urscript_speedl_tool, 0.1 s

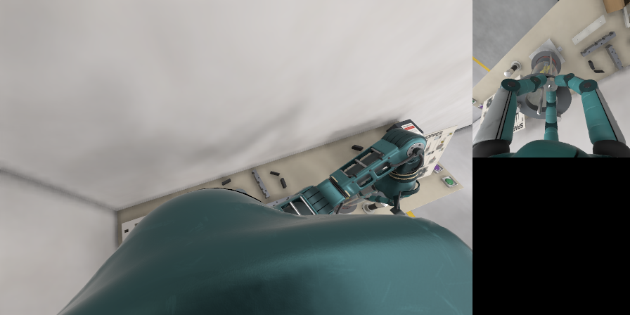R 448 599 179, 0 100 0, -66 0 75, 18, tips 0 -17 152, 13 8 151, -16 9 153. Base. Head -20 62. Camera 1700, 0 88 47, 100 0 0

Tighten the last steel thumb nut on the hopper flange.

speedl(in_tool([0.004, -0.002, 0.005, 0.00, 0.00, 0.00]), a=5)
rq_move(215)
set_thumb([0.000, 0.000, 0.000])
set_index([0.010, 0.005, 0.008])
set_middle([0.000, -0.004, -0.013])
set_base([0.000, 0.000, 0.00])
set_head([0.00, 0.00])
